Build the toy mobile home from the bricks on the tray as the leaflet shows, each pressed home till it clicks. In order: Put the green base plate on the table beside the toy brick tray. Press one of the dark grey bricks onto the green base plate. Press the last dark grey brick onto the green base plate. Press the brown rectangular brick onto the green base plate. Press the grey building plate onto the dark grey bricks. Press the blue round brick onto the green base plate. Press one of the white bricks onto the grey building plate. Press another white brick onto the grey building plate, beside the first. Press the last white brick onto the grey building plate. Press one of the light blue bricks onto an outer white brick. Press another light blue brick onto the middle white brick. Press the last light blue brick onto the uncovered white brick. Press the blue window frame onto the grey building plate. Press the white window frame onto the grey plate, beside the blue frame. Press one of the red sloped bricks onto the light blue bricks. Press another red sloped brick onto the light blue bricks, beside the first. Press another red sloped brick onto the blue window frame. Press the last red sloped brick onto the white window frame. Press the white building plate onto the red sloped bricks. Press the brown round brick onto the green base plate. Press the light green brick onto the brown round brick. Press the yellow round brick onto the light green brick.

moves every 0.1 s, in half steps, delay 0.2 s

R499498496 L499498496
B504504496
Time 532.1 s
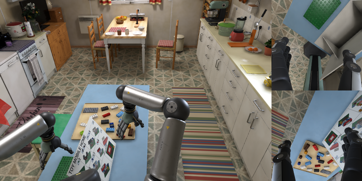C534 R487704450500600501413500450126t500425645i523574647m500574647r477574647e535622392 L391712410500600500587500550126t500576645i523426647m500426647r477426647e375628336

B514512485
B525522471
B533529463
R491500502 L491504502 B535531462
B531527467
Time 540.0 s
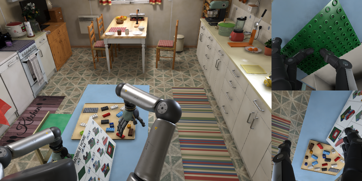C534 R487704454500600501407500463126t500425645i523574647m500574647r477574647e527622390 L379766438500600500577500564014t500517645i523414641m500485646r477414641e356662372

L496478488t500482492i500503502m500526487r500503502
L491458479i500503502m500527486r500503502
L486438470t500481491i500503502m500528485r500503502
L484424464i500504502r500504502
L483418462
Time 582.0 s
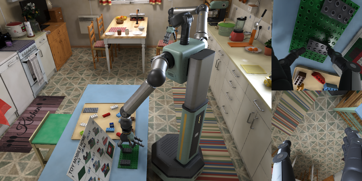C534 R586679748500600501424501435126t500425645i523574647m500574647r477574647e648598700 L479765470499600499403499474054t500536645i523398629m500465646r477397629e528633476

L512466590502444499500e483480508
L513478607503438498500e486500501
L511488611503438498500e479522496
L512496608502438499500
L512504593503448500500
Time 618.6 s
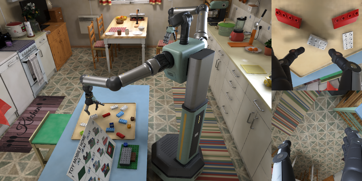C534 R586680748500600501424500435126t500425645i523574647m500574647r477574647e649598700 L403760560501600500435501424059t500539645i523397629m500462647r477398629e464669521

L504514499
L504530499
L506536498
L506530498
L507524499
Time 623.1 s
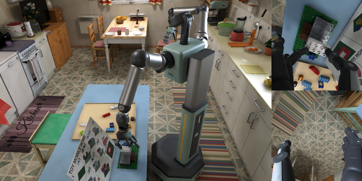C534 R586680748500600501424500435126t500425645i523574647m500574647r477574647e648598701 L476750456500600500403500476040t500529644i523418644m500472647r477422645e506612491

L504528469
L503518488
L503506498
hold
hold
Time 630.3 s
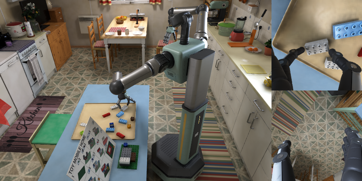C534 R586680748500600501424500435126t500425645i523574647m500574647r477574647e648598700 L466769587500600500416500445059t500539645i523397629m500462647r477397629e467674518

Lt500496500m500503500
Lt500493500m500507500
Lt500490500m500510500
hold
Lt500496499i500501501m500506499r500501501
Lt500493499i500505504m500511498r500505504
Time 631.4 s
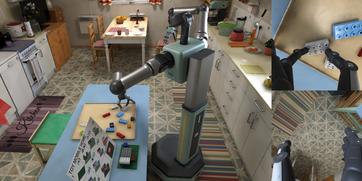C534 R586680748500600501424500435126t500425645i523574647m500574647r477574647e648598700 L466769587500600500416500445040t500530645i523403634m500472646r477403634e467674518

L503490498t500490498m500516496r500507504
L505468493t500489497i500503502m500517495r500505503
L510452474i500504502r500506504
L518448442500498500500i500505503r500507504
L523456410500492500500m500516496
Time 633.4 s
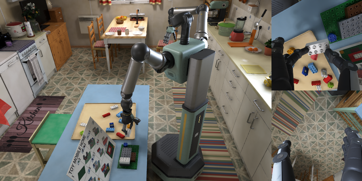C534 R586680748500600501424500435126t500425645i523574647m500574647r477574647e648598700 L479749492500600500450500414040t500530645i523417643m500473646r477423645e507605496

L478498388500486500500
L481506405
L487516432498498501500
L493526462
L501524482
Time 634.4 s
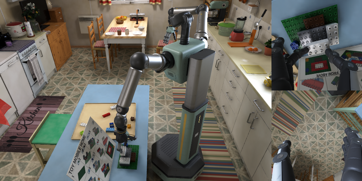C534 R586680748500600501424500435126t500425645i523574647m500574647r477574647e648598701 L473753459500600500460500408040t500530645i523417643m500473646r477423645e505615490

L502520499497502500500
L503522498
L503518498
L503514498
L503512498
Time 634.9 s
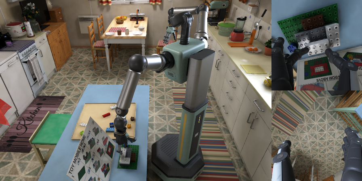C534 R586680748500600501424501435126t500425645i523574647m500574647r477574647e648598701 L472757459501600498459499409040t500530645i523417643m500473646r477423645e503618490

L503512498
hold
hold
L503502500
hold
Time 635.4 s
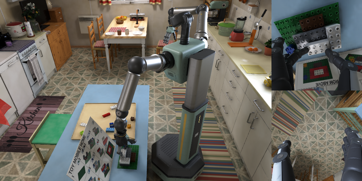C534 R586680748500600501424500435126t500425645i523574647m500574647r477574647e648598701 L472760458501600498459499409040t500530645i523417643m500473646r477423645e502621489

hold
L503508500
L503516500
L503520500
L503524500
L501530502
L502530503
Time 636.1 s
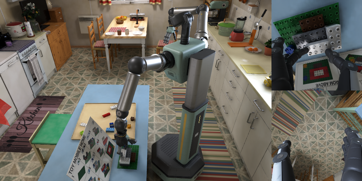C534 R586680749500600500424500435126t500425645i523574647m500574647r477574647e648598701 L473761458501600498459498409040t500530645i523417643m500473646r477423645e501622489

hold
hold
hold
L503512500
L503498500m500514498
L503496500502500499500t500493499i500495497m500509499r500493497
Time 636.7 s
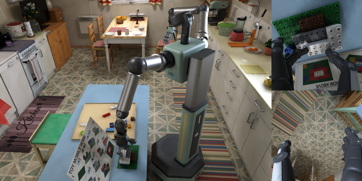C534 R586680749500600501424500435126t500425645i523574647m500574647r477574647e648598700 L472761458500600498459498409040t500530645i523417643m500473645r477423645e501623489

L503496500t500501500i500486491m500499500r500486492
Lt500506500i500485490m500494500r500477485
Lt500507500i500488492m500493500r500482488
Lt500507500i500492493r500487490
Lt500504500i500494494
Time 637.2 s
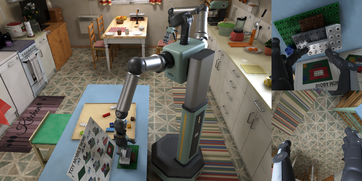C534 R586679748500600501424501435126t500425645i523574647m500574647r477574647e648598700 L472761458501600499459499409041t500530645i523407637m500472646r477411639e501621489

Li500496496
L503498500i500498498
L504478505
L503458513
L495452545i500497498
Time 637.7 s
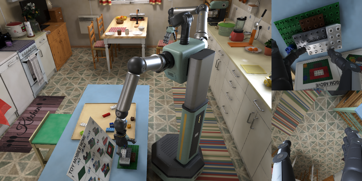C534 R586679748500600501424501435126t500425645i523574647m500574647r477574647e648598701 L472760458501600499459499409053t500536645i523402633m500466646r477398629e501621489

L486460580501502502500t500502500m500498500
L481476605501506502500t500503500i500496497m500497500
L478492617502510499500i500495496
L476500621502510499500
L477502623502510499500e469514509
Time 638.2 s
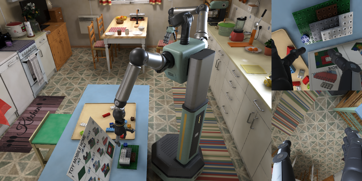C534 R586680748500600501424500435126t500425645i523574647m500574647r477574647e648598701 L469750475500600499457499410056t500537645i523401633m500464646r477398629e504610494

L479504621503510500500
L478504624501510502500
L479504621500510500500
L477502625502510499500
L477502625503510500500
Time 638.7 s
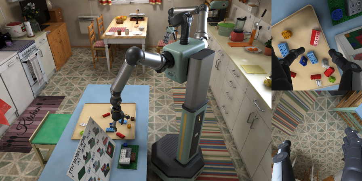C534 R586679748500600501424501435126t500425645i523574647m500574647r477574647e648598700 L462751508501600500449500414059t500539645i523398629m500463646r477398629e498611497

L477504620501510502500
L477504623501510502500
L478502624502510499500
L477502623502510499500
L477504623500510500500
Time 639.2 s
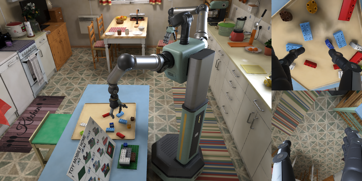C534 R586680748500600501424501435126t500425645i523574647m500574647r477574647e648598700 L454752543501600501440501420059t500539645i523397629m500463646r477398629e485623500

L477504623500510503500
L479506619501510502500
L485508594500506500500e459642571
L491512569e468588569
L491512553e473548562
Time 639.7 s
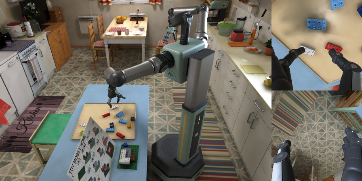C534 R586680748500600501424501435126t500425645i523574647m500574647r477574647e648598700 L447753577501600502433502426059t500539645i523397629m500463646r477398629e470657510

L496522537e480532549
L499528521e486522537
L502520509
hold
hold
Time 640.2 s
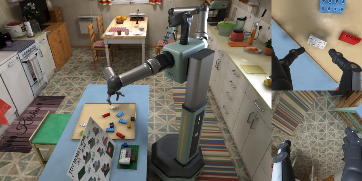C534 R586680748500600501424500435126t500425645i523574647m500574647r477574647e648598700 L444758590502600501433502426059t500539645i523397629m500463646r477398629e464669522

hold
L504514499500500503500
L503530500e493512521
L503536500498500501500
L502532499
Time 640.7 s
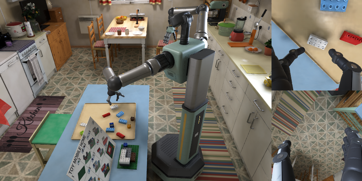C534 R586680748500600501424500435126t500425645i523574647m500574647r477574647e648598700 L444760590501600501432501426059t500539645i523397629m500463646r477398629e464670522

L506526498
L504518499
L504508499
hold
hold
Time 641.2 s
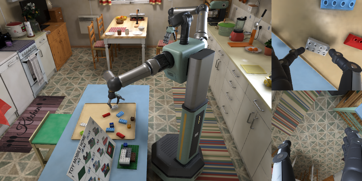C534 R586680748500600501424500435126t500425645i523574647m500574647r477574647e648598700 L444769590500600500432500426059t500539645i523397629m500463646r477398629e464672524

Lt500498500m500501500
Lt500495500m500505500
Lt500491500m500508500
Lt500489500m500511500
Lt500498500m500503500
L503500500498500501500t500494499i500502502m500509499r500503502
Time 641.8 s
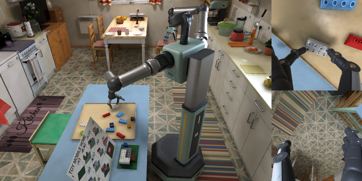C534 R586680748500600501424500435126t500425645i523574647m500574647r477574647e648598700 L444769590500600500432500426049t500534645i523397629m500468646r477398629e464672523

Lt500490498i500506505m500516496r500506505
Lt500487497m500520495r500506505
Li500506505r500506505
Li500506505r500506505
Li500506505r500507505
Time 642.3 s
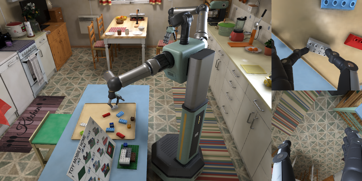C534 R586680748500600501424500435126t500425645i523574647m500574647r477574647e648598700 L444769590500600500432500426040t500530645i523403634m500472646r477404634e464672524

Li500507505r500507504
Lr500507504
L503496498t500489497m500517495r500507504
L505478493i500503502m500516495r500507504
L507456487t500490497i500503502r500507504
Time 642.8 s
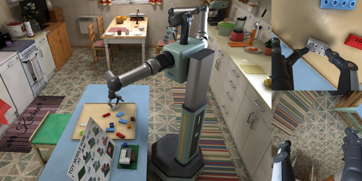C534 R586680748500600501424500435126t500425645i523574647m500574647r477574647e648598700 L444768590500600500432500426040t500530645i523411640m500473646r477413640e464672524

L515448455501504502500m500515496r500507503
L525450419500508500500
L534462392500514500500
L537476379500518500500t500491498
L538484373500520500500
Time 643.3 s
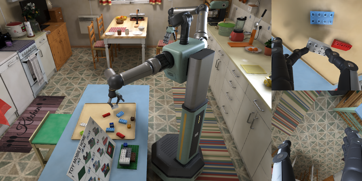C534 R586680748500600501424500435126t500425645i523574647m500574647r477574647e648598700 L448757578499600500429499429040t500530644i523414642m500472646r477422645e467662514

L536488375500520497500e560414447
L538490373500522497500e563422458
L536490375500522500500e566428464
L538488373500520500500
L539488372500520500500
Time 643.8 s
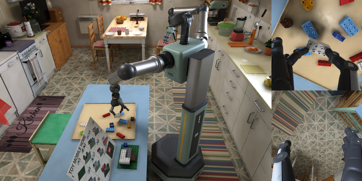C534 R586680748500600501424500435126t500425645i523574647m500574647r477574647e648598700 L457753543500600500417500444040t500530645i523414642m500473646r477422645e486634495

L538490373500522500500
L536490372500522500500e549462492
L536490375500522500500e542474492
L538490373498520501500e533478497
L539490372498520501500e524484499
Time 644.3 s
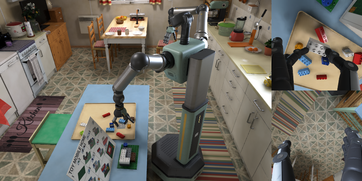C534 R586680748500600501424500435126t500425645i523574647m500574647r477574647e648598700 L467750508500600500408500462040t500530645i523414642m500473646r477422645e506615490

L537492376500520500500e513496497
L533500390500514500500e505506493
L527508412e494518492
L518520442e483528491
L512528470e474532490
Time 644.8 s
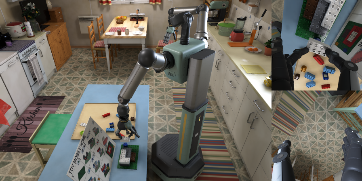C534 R586680748500600501424500435126t500425645i523574647m500574647r477574647e648598701 L476749476500600500403500477040t500530645i523414642m500473646r477422645e516610488

L506520488e477526493
L505506496497500500500
hold
hold
L502506499500498500500
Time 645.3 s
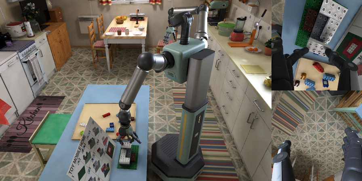C534 R586680748500600501424501435126t500425645i523574647m500574647r477574647e648598701 L478753470500600499403500477040t500530645i523414642m500473646r477422645e515614486

L502514499500496503500
L502520499
L503524498500498500500
L503520498
L503514495
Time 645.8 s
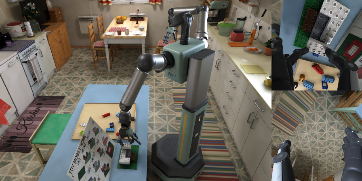C534 R586680748500600501424500435126t500425645i523574647m500574647r477574647e648598701 L478756470499600499403499475040t500530645i523414642m500473646r477422645e515616486

L505512496
L503512500
L503508500
hold
hold
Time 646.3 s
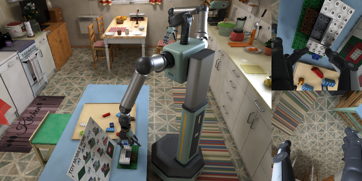C534 R586680748500600501424500435126t500425645i523574647m500574647r477574647e648598701 L478760469500600499403499475040t500530645i523414642m500473646r477422645e512619485

L504508499
L503516500
L503520500
L501524502
L502530503
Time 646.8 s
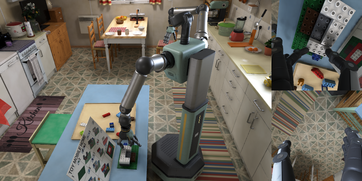C534 R586680748500600501424500435126t500425645i523574647m500574647r477574647e648598701 L478760469500600498403499474040t500530645i523414642m500473646r477422645e512620485

L501528504
L501528504
hold
hold
L501512502
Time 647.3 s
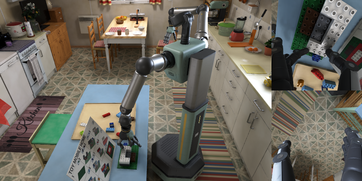C534 R586680749500600500424500435126t500425645i523574647m500574647r477574647e648598701 L478761469499600498403499474040t500531644i523414642m500473644r477422645e511621484

L500496500i500499499m500513498
L502494499t500494499i500495497m500508499r500493497
Lt500501500i500489492m500499500r500487493
L507496502t500506501i500487490m500493501r500481489
Lt500507501i500492494m500492501
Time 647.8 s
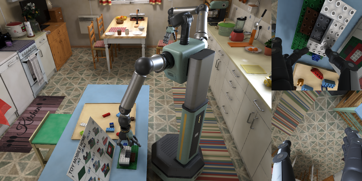C534 R585679748500600501424501435126t500425645i523574647m500574647r477574647e648598700 L477761469500600499403500475040t500530644i523409639m500473646r477417642e512620485

Li500493495r500489492
Lt500503500m500497500r500492493
Lr500494495
L502498499i500496496
L504480502
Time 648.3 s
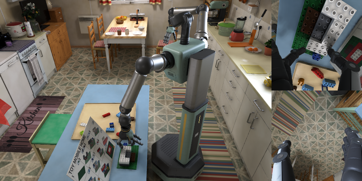C534 R586680748500600501424500435126t500425645i523574647m500574647r477574647e648598701 L478760469500600499403499475053t500536645i523402633m500465647r477400631e512619485

L505462509t500502500m500498500e508482507
L501454537t500503500i500498498m500497500
L499456567
L498474591502500499500i500495496
L492494603
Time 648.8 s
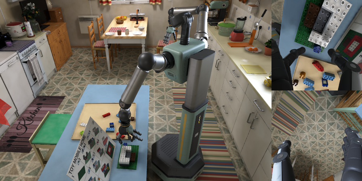C534 R586679748500600501424500435126t500425645i523574647m500574647r477574647e648598700 L477752475500600499403499475057t500538645i523403634m500464646r477397629e516614487

L477504607
L463506601503500500500e447532504
L444506590i500498498e437542504
L428506577e428550509
L412508567502500499500
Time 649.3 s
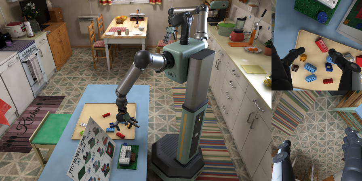C534 R586680748500600501424501435126t500425645i523574647m500574647r477574647e648598700 L470751503500600500403500475059t500539645i523399630m500463646r477397629e511612489

L408510552i500498498
L420514540i500497497
L438520531
L462528520
L485530510
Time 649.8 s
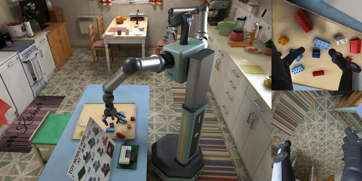C534 R585680748500600501424501435126t500425645i523574647m500574647r477574647e648598700 L447754518501600501403501475059t500539645i523399631m500463646r477397629e495624492

L497518502
hold
hold
hold
L504514499498498501500
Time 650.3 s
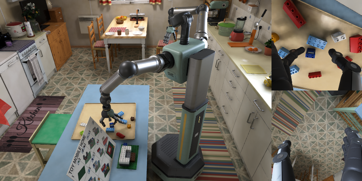C534 R586680748500600501424500435126t500425645i523574647m500574647r477574647e648598700 L442759520501600501403501474059t500539645i523399631m500463646r477397629e489630494

L506530501
L506536501500498503500
L506534501
L504526499498498501500
L504516499
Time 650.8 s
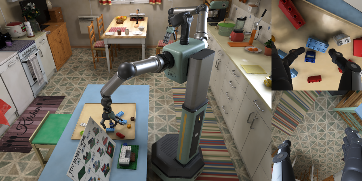C534 R586680748500600501424500435126t500425645i523574647m500574647r477574647e648598700 L443765520500600500404500473059t500539645i523399631m500463646r477397629e486632495

L503508500
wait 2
Lt500498500i500498498m500502500
Lt500495500m500505500
Lt500491500m500509500
Lt500489500m500511500
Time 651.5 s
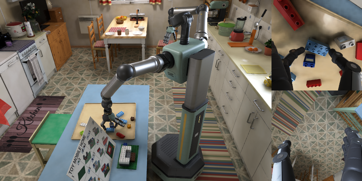C534 R586680748500600501424500435126t500425645i523574647m500574647r477574647e648598700 L443768520500600500404500472058t500538645i523400631m500463646r477397629e485635496

Lt500498500m500503500
Lt500493498i500499499m500511498r500503503
Lt500488497i500503502m500518495r500506505
Lt500486496i500506505m500521494
Li500506505r500506505
